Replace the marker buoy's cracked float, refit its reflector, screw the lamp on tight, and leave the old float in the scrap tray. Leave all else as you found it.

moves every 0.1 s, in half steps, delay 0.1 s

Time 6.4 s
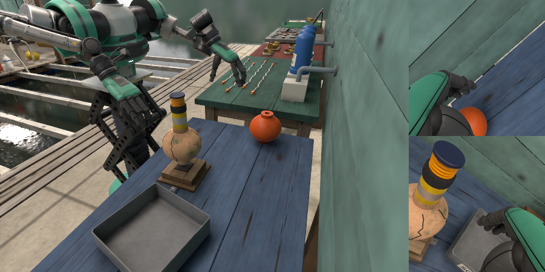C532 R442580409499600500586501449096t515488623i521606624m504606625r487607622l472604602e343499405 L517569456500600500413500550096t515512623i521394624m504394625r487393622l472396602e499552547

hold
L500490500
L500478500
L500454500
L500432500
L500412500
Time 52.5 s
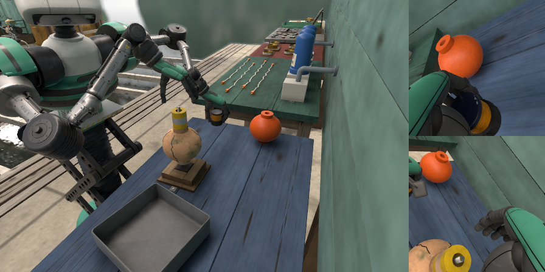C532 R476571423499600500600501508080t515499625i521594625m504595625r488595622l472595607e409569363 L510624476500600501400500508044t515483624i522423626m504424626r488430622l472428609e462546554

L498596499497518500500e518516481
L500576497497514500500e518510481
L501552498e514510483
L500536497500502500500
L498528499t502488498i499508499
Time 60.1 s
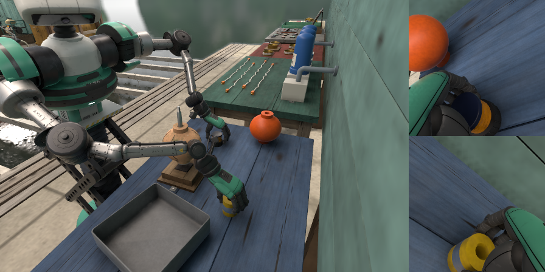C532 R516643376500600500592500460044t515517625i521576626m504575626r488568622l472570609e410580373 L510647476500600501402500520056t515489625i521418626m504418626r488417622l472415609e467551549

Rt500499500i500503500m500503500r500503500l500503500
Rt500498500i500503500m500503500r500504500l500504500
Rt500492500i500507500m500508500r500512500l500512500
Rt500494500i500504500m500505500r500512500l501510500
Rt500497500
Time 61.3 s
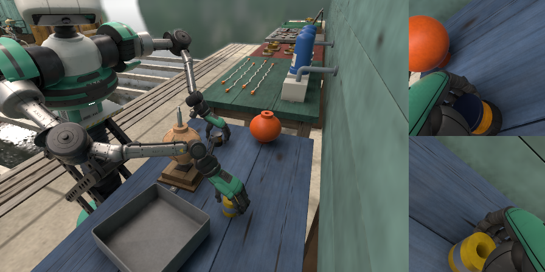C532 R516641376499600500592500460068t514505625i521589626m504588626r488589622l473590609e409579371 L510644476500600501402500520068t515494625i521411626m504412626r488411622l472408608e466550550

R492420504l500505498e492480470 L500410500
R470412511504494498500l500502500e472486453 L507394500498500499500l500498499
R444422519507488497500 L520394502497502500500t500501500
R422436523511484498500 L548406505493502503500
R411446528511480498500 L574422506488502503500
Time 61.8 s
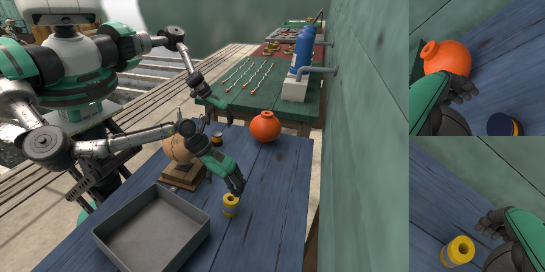C532 R506621380501600504594500466079t514500625i521594625m504594626r488595622l473594607e401578359 L514620476500600498402500520080t515501625i521406626m504406626r488405622l472405607e458546558

R410450534513480499500 L596444510485500504500
R414448542514478498500 L608460511483500503500
R422448550514478498500e448494463 L612468511483500503500
R431446559513478499500 L612468511483500503500
R442446571514478500500 L612468511483502503500
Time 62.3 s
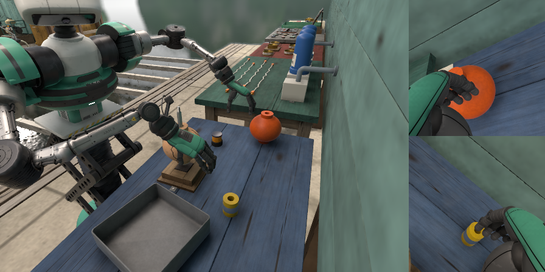C532 R486608391503599515599500483079t514500625i521594625m504594626r488595622l473594607e386578348 L541609478496599484402499521080t515501625i521406626m504406626r488405622l472404607e463544554

R452446581516478502500 L610472512482502502500
R466450586514478500500 L607476512482500502500
R477450591514480500500 L598484511484500501500
R482454588513482502500 L569504507492500501500
R484456582512482501500 L534524504496498499500
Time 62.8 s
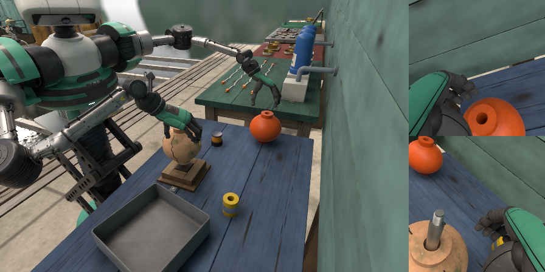C532 R477595413499596527600501501079t514500625i521594625m504594626r488595622l473594607e389578350 L565604480493595471403500523080t515501625i521406626m504406626r488405622l472404607e472544542

R487466562508486499500 L510524503498498499500
R491476543506490499500
R495488521504496501500
hold
hold
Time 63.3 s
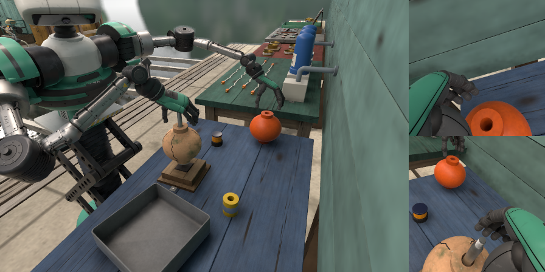C532 R475590422497595531600500508079t514500625i521594625m504594626r488595622l473594607e393577353 L567607481494595470402500522080t515501625i521406626m504406626r488405622l472404607e473545541

hold
R497510500t501501500i500498501m500498500r500498500l499500500 L497508500t500499500i500501500m500501500r500502500l500501501
R497520500t501504501i499496501m500499500r500494500l500497501 L497518500t500496500r500505500l500504502e502498497
R497530500t501516501i499490501m500496500 L496530499t501484501i500507501m500504500
R500532500t500503500i500496500m500496500r500497500l500497501 L498530499t500498500i500503500m500504500l500501501
R500532500t500504499i500494500m500491500r500494500l499493500 L498530499t500496499i500507499m500509499r500506500l500505501
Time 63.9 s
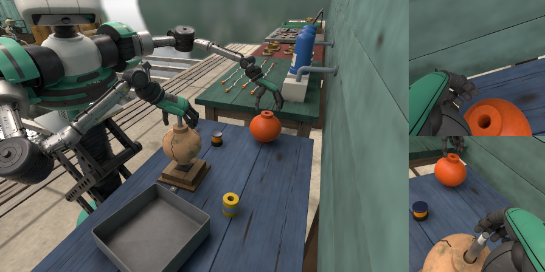C532 R475594422497595531600501508065t516509626i521587626m504591626r488590622l473589609e391580353 L566611481494595470402500522067t515491625i521410626m504409626r488410622l472408608e474545540

R500524500t499504499i500492500m500488500r500489500l499491500 L500524500t500494499i500508499m500512500r500511500l500510501
Rt500507499i500491499m500488499r500488500l500492499 Lt500491500i500510500m500512500r500511500l500511500
R498504499t500509499i500490499m500487499r500488500l500491499 Lt500489500i500512500m500512500r500512500
Rt500510500i500495500m500501500r500495500l500496500 Lt500490500i500512500m500507500r500507500l500508499
Rt500504500i500497500m500498500r500497500 Lt500499500i500501500m500501500l500504500
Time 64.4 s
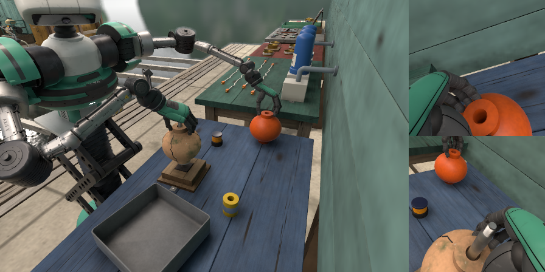C532 R475598422497595531600500508049t515514624i521577625m504580626r488574622l473575609e390581353 L566615481494595470402500522048t515486625i521422626m504424626r488425622l473422609e474546540

Rt500506499i500497499m500497499 Lt501484497i500506499m500503499
Ri500495499 Lt502469492i500514497m500506498
Rt500507499m500496499 L500500500t503464489i499520496m500510497
Lt502467490m500511497
Rt500508499i500495499 Lt502466489i499524494m501516496r500504500l500504500
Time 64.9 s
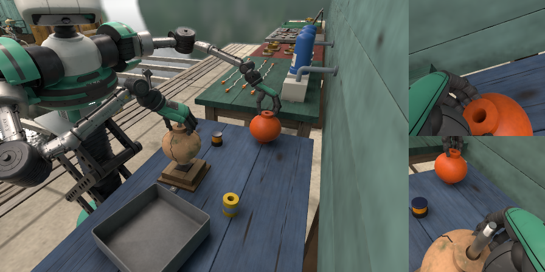C532 R475598422497595531600500508049t515515624i521577625m504580625r488573622l472575609e390581353 L566615481494595470402500522045t516481624i521421626m504423626r488427622l473425609e474546540

R499500502t500509499i500494499m500495499
R499488502t500510499i500493499 L500490500m501515496
R500472500t501511498e511484495 L500478500
R500448500t502514498i500490499m500495500r500498500l500498500e517474493 L500460500
R497428500t502516498i500488499 L500448500
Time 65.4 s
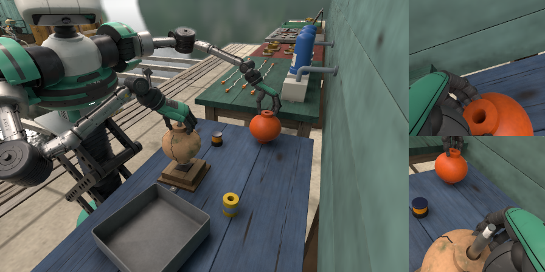C532 R475595422497595531600501508046t514516624i521577625m504577624r488573622l472575609e391578352 L566613481494595470402500522044t515482624i521422625m504424626r488431622l472429609e473546541

R497414500 L500434500
R499408502t503518497i499486497m500495499r500498500l500498500 L498434499
R500406500t503520496i499485497m500494499 L497446500
R499406502t503521496i499484497r500498500 L499462502
R497408500t503523495m500494499 L499480502
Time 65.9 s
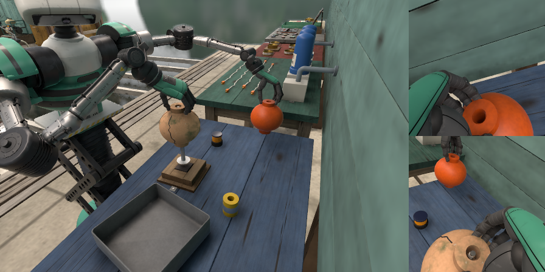C532 R475574422497595531600500508045t515516624i521576626m504576625r488571622l472572609e399569353 L566599481494595470402500522044t515482624i521422625m504424626r488431622l472429609e472543542

R497408500 L498490499
R498408499t504525495i500483497m500494499
R499408502t504526494i500482496m500493499
R497410500
R497414500t503528493i499480496m500492499
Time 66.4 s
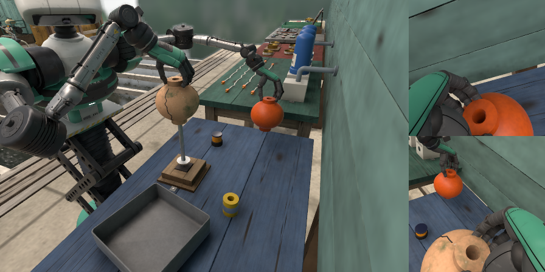C532 R475554422497595531600500508045t515517624i521577626m504576625r488570622l472572609e405559354 L566598481494595470402500522044t515482624i521422625m504424626r488431622l472429609e472542543

R498430499t503529492
R500450500
R500474500t504530492i500478495m500491498
Rt504531491i500477494 Lt504464489i499523495
hold
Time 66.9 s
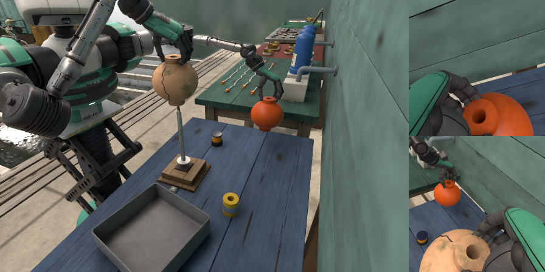C532 R475539422497595531600501508044t516518624i521577626m504576626r488569622l472572609e410549357 L566598481494595470402500522044t515482624i521422625m504424626r488431622l472429609e472542543

Rt503533490i499476494m500490497
Rt504534490
Rt504535489i499475494
Rt504536488
R496498499
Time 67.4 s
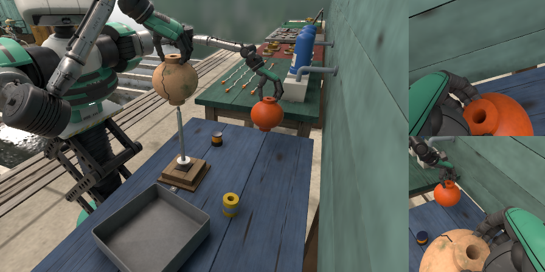C532 R475539422497595531600501508044t516518624i521577626m504576625r488569622l472572609e410549357 L566598481494595470402500522044t516482624i522422625m504424626r488431622l472429609e472542543

hold
hold
hold
R498482496 L487488493500502500500
R496472485 L473476483500506500500
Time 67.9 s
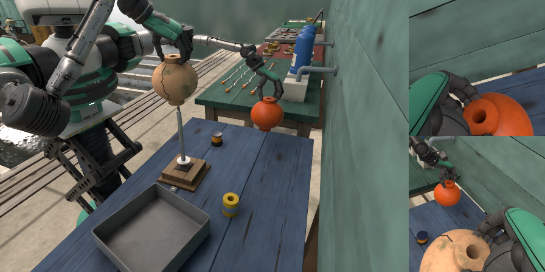C532 R475539422497595531600501508044t516518624i520577626m504577626r488569622l472572609e410549357 L566598481494595470402500522044t516482624i522422625m504424626r488431622l472429609e472542543

R489490457500506500500e477496477 L449460468500510500500e486484520
R482524428500510500500 L431448458500514500500
R478550410500512500500t503535489i500474493m501489497 L420438447500516500500
R477560405500512500500 L416436445500516500500
R480564404500512500500 L416434445500516500500
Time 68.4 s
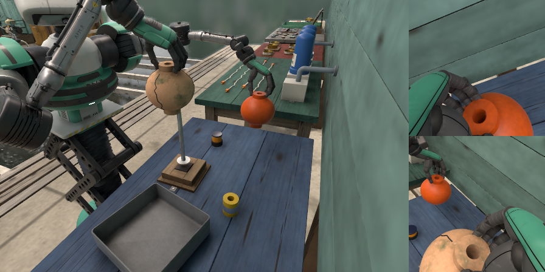C532 R471544405499595531600500500044t516518624i521577626m504577626r488569622l472572609e399555348 L549585469491595471406501533044t516482624i522422625m504424626r488431622l472429609e467540549

R480564407500512500500 L415434447500518503500
R480562407498514499500 L415434447500518503500
R479562406497514500500 L413436446499518502500
R479562406499512502500 L415434447500518500500
R479562406499512502500 L415434447500518500500
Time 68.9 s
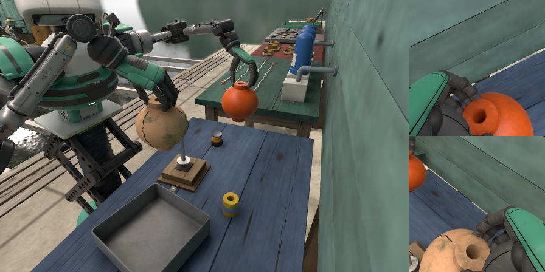C532 R467561381503595531599500489044t515518624i521577626m504577626r488569622l472572609e378566340 L528569456486595473412500547044t516482624i522422625m504424626r488431622l472429609e466538550

R480562407500512500500 L416434445499518502500e505474486
R480562407500514500500 L415436444500518503500
R481566410500514500500 L415434447502516501500
R480570414498512499500e427504495 L415436447500516500500
R484580432498508499500 L415436447499518502500
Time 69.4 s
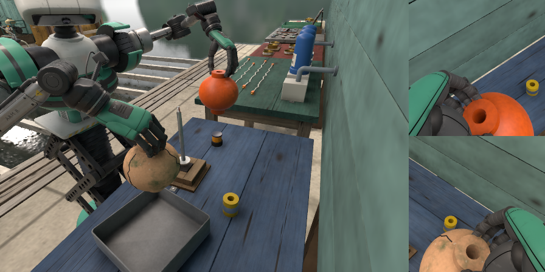C532 R462578358506595530598500478044t515518624i521577626m504577626r488569622l472572609e359570337 L506553442482595476419500559044t516482624i522422625m504424626r488431622l472429609e468531546

R489584453499506502500 L415436447499518502500
R495572477 L415436447500516500500
R497550490500502500500 L418436446500516500500
R498524499 L421440449500516500500e510454458
L426448452499516502500
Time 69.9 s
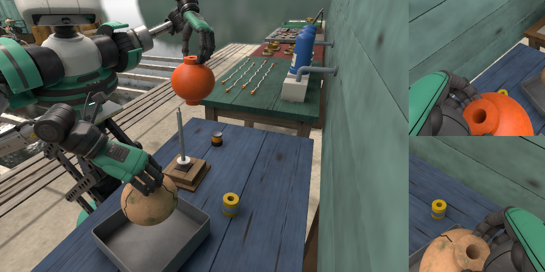C532 R460594351507595530597501475044t515518624i521577626m504577626r488569622l472572609e352572338 L485538428479595479429500570044t516482624i522422625m504424626r488431622l472429609e472522536

L447478467499512502500
L468508482
L489518495
hold
hold
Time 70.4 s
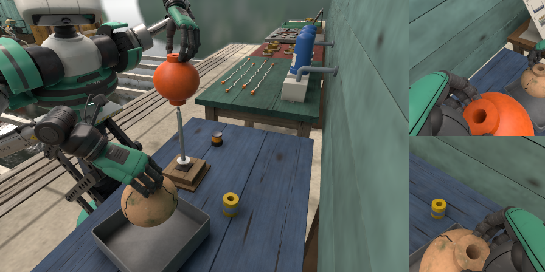C532 R460594351507595530597501475044t515518624i521577626m505577626r488569622l472572609e352572338 L478537423477595480433499574044t516482624i522422625m504424626r488431622l472429609e473519532

hold
R498510499 L492500501501500496500
R500524500 L486504502503500492500
R500546500 L486512502503500492500
R500558500 L490518500
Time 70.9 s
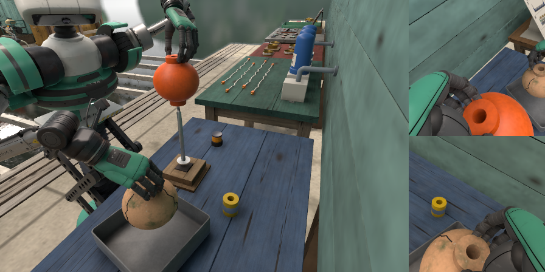C532 R461599351507595530597501475044t515518624i521577626m505577626r488569622l472572609e351574339 L476538424481596481433501574044t516482624i522422625m504424626r488431622l472429609e473519533

R497566500 L494526501500500497500
R499560502 L499530502
R500546500 L500532503
R500532500 L499532502
R500524500t505535489 L499544502
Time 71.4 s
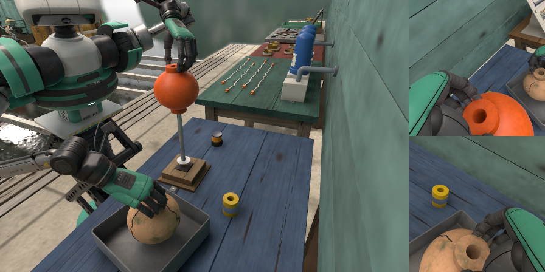C532 R460613351507595530597501475044t515518624i521577626m505577626r488569622l472572609e349577341 L475546424482596481433502574044t516482624i522422625m504424626r488431622l472429609e473522534

R499520502t504527493i499480495m500492498 L499560502e500518510
R499512502t501509499i500493499m500497500 L499574502e500520510
Rt499500500i500501500m500501500r500501500l500501500 L499584502e502524511
Rt499499500m500502500r500502500l500502500 L499588502e503528510
Rt499499500i500502500m500502500r500503500l500503500 L499590502e504528505
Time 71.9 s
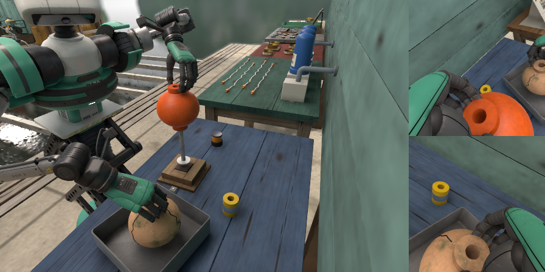C532 R460615352507595530597500475048t516516625i522579626m505578625r488570622l472573609e349578342 L475565424482596481433502574044t516482624i522422625m504424626r488431622l472429609e474527537

Rt499499500i500502500m500503500r500503500l500503500 L500588500
Rt499495500i500505500m500507501r500507500l500507500 L500586500
Rt499493499m500508500r500511500l501508500 L499588502
Ri500501500m499505500l501507500 L499582502
R500498500t500498500m499499500l500505500 L499566502
